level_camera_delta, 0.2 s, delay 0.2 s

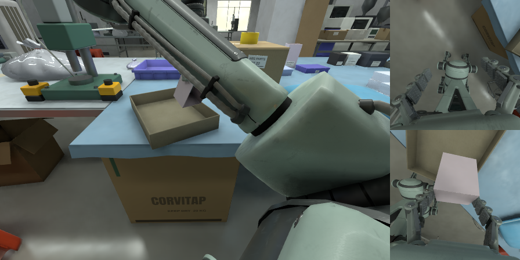R 8 146 535, 8 98 -19, 76 7 64, 89. L -333 67 152, 0 100 0, 42 0 91, 116. Camera 338, 0 56 83, 100 0 0

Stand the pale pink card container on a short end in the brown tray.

R448521476481511476491 L500500500
